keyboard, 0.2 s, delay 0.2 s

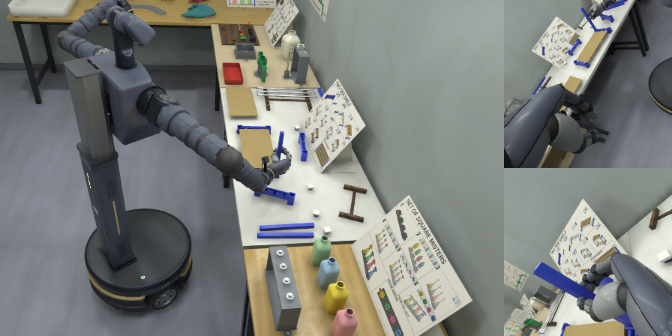R 201 1072 1434, -5 -3 100, 100 3 5, 10, tips 15 33 124, 24 58 126, 7 58 125, -10 43 56, -22 42 51. L -496 884 1990, 0 100 1, -90 0 43, 15, tips 15 -32 125, 24 -62 125, 6 -62 125, -10 -40 66, -21 -40 59. Base. Camera 1222, 5 63 77, 100 -8 0

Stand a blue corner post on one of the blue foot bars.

R> f10 x10 thumb 1 4 -2 index 0 -1 0 middle 0 -2 -1 L> x1
